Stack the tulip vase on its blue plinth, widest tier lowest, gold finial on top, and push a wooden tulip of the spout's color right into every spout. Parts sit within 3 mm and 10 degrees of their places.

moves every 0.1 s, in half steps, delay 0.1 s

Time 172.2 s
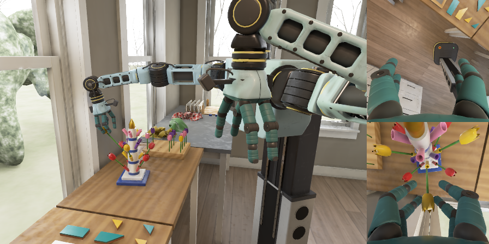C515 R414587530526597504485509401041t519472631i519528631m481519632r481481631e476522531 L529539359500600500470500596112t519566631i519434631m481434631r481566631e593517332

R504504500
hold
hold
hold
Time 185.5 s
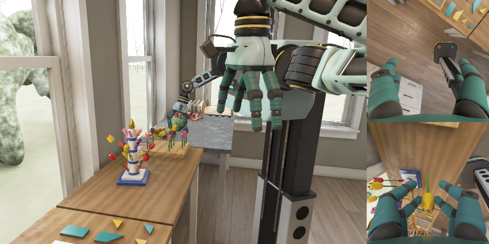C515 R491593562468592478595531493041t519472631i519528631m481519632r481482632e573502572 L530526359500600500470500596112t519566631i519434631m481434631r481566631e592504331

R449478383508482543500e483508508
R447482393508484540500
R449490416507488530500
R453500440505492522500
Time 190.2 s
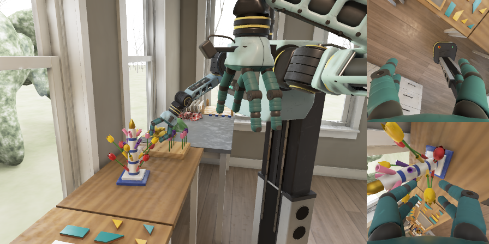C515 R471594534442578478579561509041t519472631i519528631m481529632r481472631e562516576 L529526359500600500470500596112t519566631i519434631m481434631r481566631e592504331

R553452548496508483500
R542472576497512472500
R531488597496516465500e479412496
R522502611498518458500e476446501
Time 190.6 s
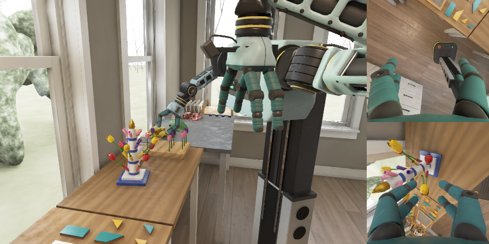C515 R480586543450584479585552504041t519472631i519528631m481529632r481472631e568500574 L530526359500600500470500596112t519566631i519434631m481434631r481566631e592504331

R515508616497520456500e470480507
R512512616499520457500e464498513
R509516617499522457500e452506517
R508522619502524456500e441512519
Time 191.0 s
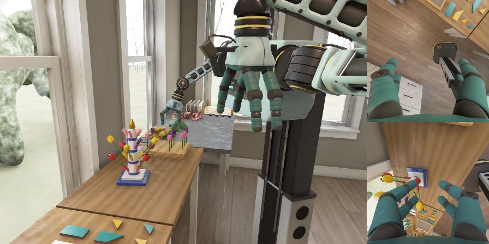C515 R483588563470594483596529493041t519472631i519528631m481529632r481472631e564494575 L530526359500600500470500596112t519566631i519434631m481434631r481566631e592504331

R505524619503524457500e433518519
R505528624505520463500e434524518
R504532628506516471500
R506536634506510483500
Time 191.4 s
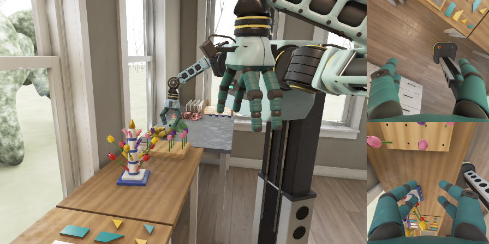C515 R485593583492599486598506481041t519472631i519528631m481529632r481472631e553496578 L530526359500600500470500596112t519566631i519434631m481434631r481566631e592504331

R506540634
R506544634502502497500
R504552628
R505560605
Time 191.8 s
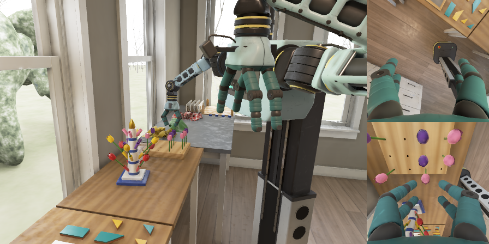C515 R485600606497599486597500478041t519472631i519528631m481529632r481472631e543502580 L530526359500600500470500596112t519566631i519434631m481434631r481566631e592504331

R503566578
R501572543 L501500498
R501574522
R501564510
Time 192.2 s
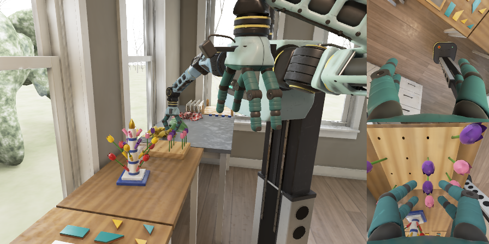C515 R486612618497599486597500477041t519472631i519528631m481529632r481472631e528511578 L529526359500600500470500596112t519566631i519434631m481434631r481566631e592504331

R501548506
R500530504
R502516501
R502506501
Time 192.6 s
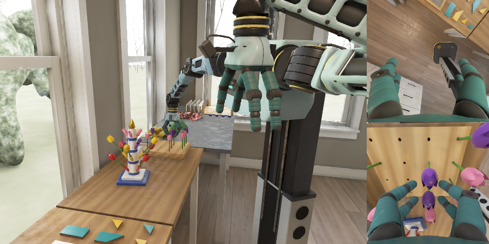C515 R485620619497599487597500478041t519472631i519528631m481529632r481472631e516516574 L529526359500600500470500596112t519566631i519434631m481434631r481566631e592504331

hold
hold
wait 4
R504498498
hold
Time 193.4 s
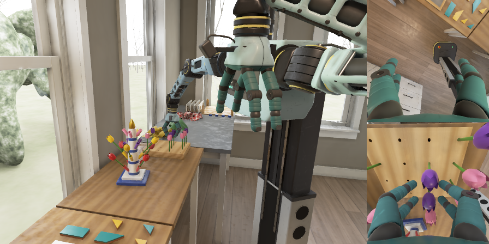C515 R485620619497599488597500478041t519472631i519528631m481529632r481472631e515517574 L529526359500600500470500596112t519566631i519434631m481434631r481566631e592504331

hold
hold
hold
Rm500488499r500511500
hold
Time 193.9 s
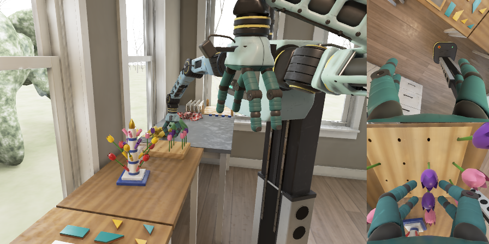C515 R486620619497599488597500478041t519472631i519528631m481529632r481472631e516517574 L529526359500600500470500596112t519566631i519434631m481434631r481566631e592504331

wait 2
Rm500495500r500506500
Rm500492500r500508499
Rm500490499r500511498
Rm500488498r500512497
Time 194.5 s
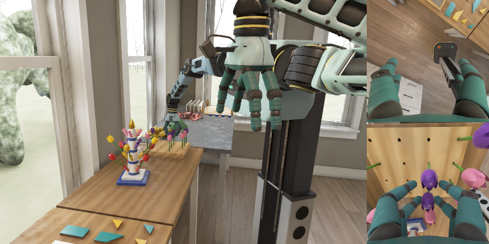C515 R486620619497599488597500478041t519472631i519528631m481519632r481481632e516517574 L529526359500600500470500596112t519566631i519434631m481434631r481566631e592504331

Rm500486496r500514495
Rm500486495r500515494
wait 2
R503484499
R503466499
R504432498e574456528 Le498500499
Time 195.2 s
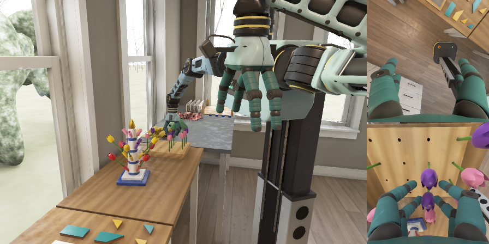C515 R486619619498599488597500478041t519472631i519528631m481519633r481482632e516517574 L529526359500600500470500596112t519566631i519434631m481434631r481566631e592504331

R502402497
R500372500501498503500
R498358496496498507500
R495356485490498512500
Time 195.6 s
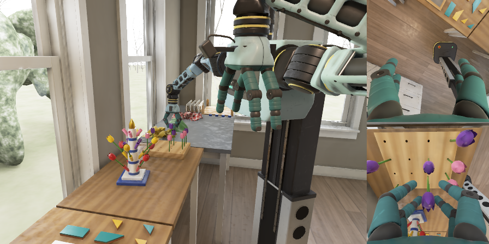C515 R485603619497599488598501478041t519472631i519528631m481519633r481482632e530508579 L530526359500600500470500596112t519566631i519434631m481434631r481566631e592504331

R490362470481498519500
R483372449478498524500e572470498
R477386428474498526500
R473404407473498528500
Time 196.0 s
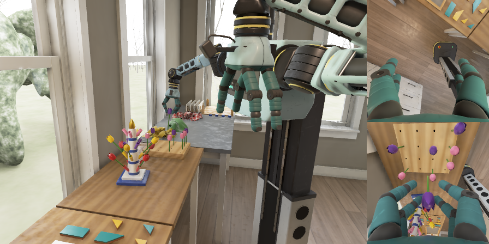C515 R483580613486597479597509478041t519472631i519528631m481519633r481482632e544500579 L529526359500600500470500596112t519566631i519434631m481434631r481566631e592504331

R472422390473498528500
R472444376472498530500
R473464367472496530500
R474484361470496528500
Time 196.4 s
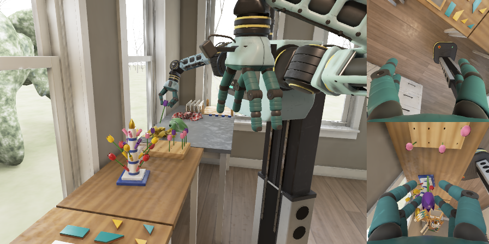C515 R478567595471590466595522477041t519472631i519528631m481519633r481482632e556496577 L530526359500600500470500596112t519566631i519434631m481434631r481566631e592504331

R474502361471496527500e544524490
R476520366473498528500e535536494
R473536374474498526500
R472548395479498522500
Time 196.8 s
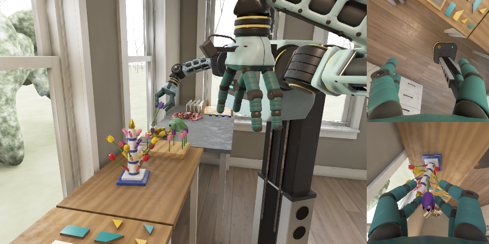C515 R473567571458578454590534474041t519472631i519528631m481519633r481482632e564499576 L530526359500600500470500596112t519566631i519434631m481434631r481566631e592504331

R472554416485498516500
R475550442
R480540461495500504500
R488528478
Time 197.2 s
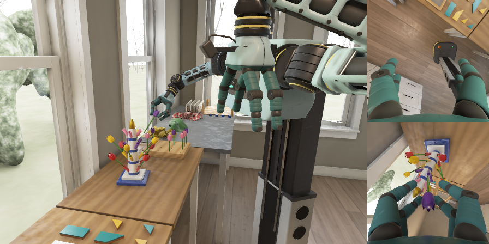C515 R468576558451570447587540472041t519472631i519528631m481519633r481482632e563505576 L530526359500600500470500596112t519566631i519434631m481434631r481566631e592504331

R493516489
hold
hold
hold
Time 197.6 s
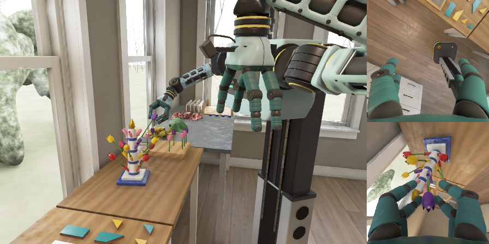C515 R466579556451569447587540472041t519472631i519528631m481519633r481482632e561506577 L530526359500600500470500596112t519566631i519434631m481434631r481566631e592504331

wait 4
R498498499499498497500
R494500498499496494500
R489508495
R486516491
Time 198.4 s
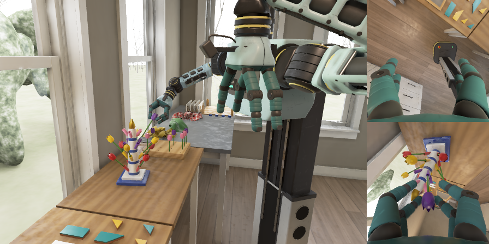C515 R466579556453570446588538473041t519472631i519528631m481519633r481482632e559506578 L530526359500600500470500596112t519566631i519434631m481434631r481566631e592504331

R485524486
R485528483
R486528484
R487526487
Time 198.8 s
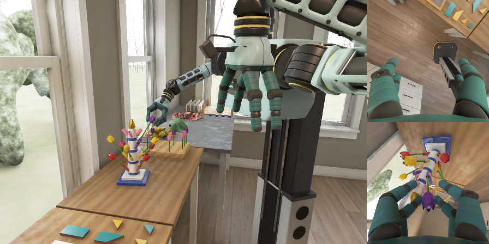C515 R463582554454570445589537473041t519472631i519528631m481519633r481482632e555507579 L529526359500600500470500596112t519566631i519434631m481434631r481566631e593504331

R492518490
R493512493
hold
R499502497
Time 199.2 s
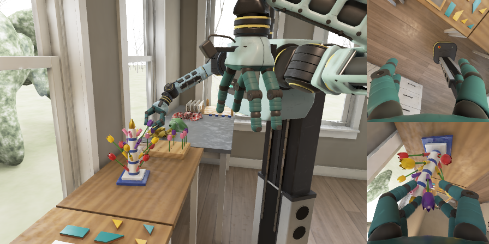C515 R461586552454570445589537473041t519472631i519528631m481519633r481482632e552508579 L529526359500600500470500596112t519566631i519434631m481434631r481566631e593504331

hold
hold
hold
Rm500511500r500488500
Rm500513500
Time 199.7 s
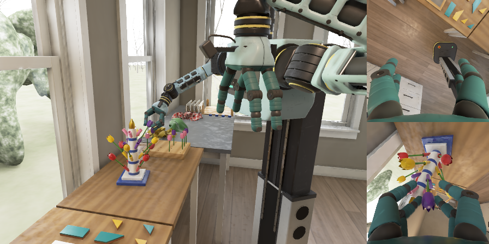C515 R461587551454570445589537473041t519472631i519528631m481519633r481482632e551508579 L530526359500600500470500596112t519566631i519434631m481434631r481566631e592504331

Rm500513500r500489499
Rm500507499r500491499
Rm500500499r500498500
Rm500497499
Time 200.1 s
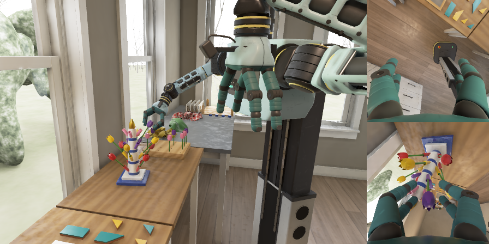C515 R461587551454570445589537473041t519472631i519528631m481531632r481470631e551508579 L530526359500600500470500596112t519566631i519434631m481434631r481566631e592504331

Rr500502500
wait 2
R508488505r500501500
R518474513e525496497
R532450527e549492493
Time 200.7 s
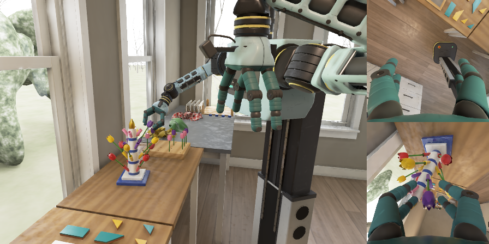C515 R461586552454570446589537473041t519472631i519528631m481529632r481471631e552508579 L529526359500600500470500596112t519566631i519434631m481434631r481566631e592504331

R546434543501500498500
R553438566505502492500
R554458586511504483500
R549484606518508476500
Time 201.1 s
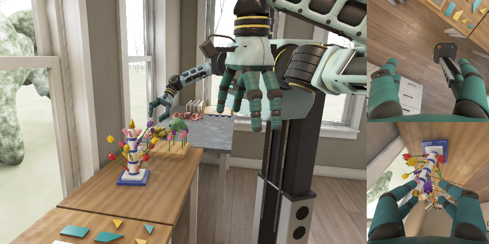C515 R468576560455572447589536473041t519472631i519528631m481529632r481472631e561505577 L530526359500600500470500596112t519566631i519434631m481434631r481566631e592504331

R541504618524512470500
R538520623527514465500
R537530625531514463500e460478508
R535538624532516464500
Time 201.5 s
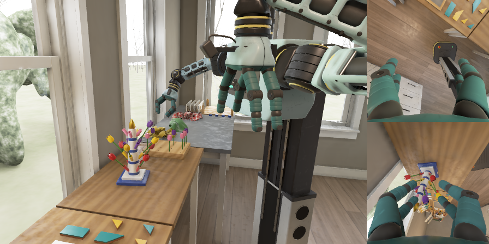C515 R476577581466585460593523471041t519472631i519528631m481529632r481472631e560499577 L530526359500600500470500596112t519566631i519434631m481434631r481566631e592504331

R535542624534516465500
R536546622535518468500
R535550621535518468500
R534556618536518469500
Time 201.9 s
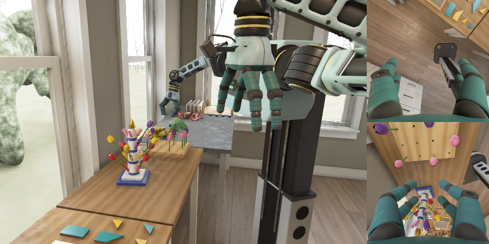C515 R482584602482596480593510465041t519472631i519528631m481529632r481472631e552497578 L530526359500600500470500596112t519566631i519434631m481434631r481566631e592504331

R533562616538518470500
R532572610537516471500
R530584599535516475500
R524594574527512479500
